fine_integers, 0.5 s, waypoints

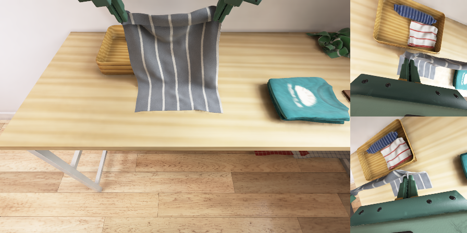R 638 -109 1042, 44 13 -89, -13 -97 -21, 2. L 641 132 1039, 44 -13 -89, -2 -99 13, 2. Base. Head 0 54. Camera 196 0 1237, 58 0 -81, 0 -100 0
63816,-10860,104171,-28820,2579,-6588,186,64145,13177,103914,29309,94,6852,216,0,0,0,-4,9492

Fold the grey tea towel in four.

64704,-10826,99445,-29011,2610,-5933,0,65110,13159,99220,29363,139,6252,530,-18,0,0,-4,9487
